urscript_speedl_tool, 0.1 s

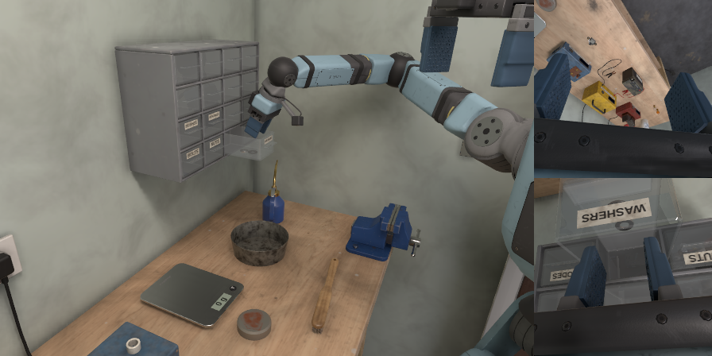R -23 288 1014, -38 91 19, -44 0 -90, 40. L 223 46 427, 0 100 0, 32 0 -95, 94. Camera 671, 1 39 92, 100 -2 0

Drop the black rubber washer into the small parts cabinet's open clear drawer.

speedl(in_tool([0.030, 0.025, -0.187, 0.00, 0.00, 0.00]), a=5) # right
rq_move(147) # right
speedl(in_tool([0.000, 0.000, 0.000, 0.00, 0.00, 0.00]), a=5) # left
rq_move(0) # left
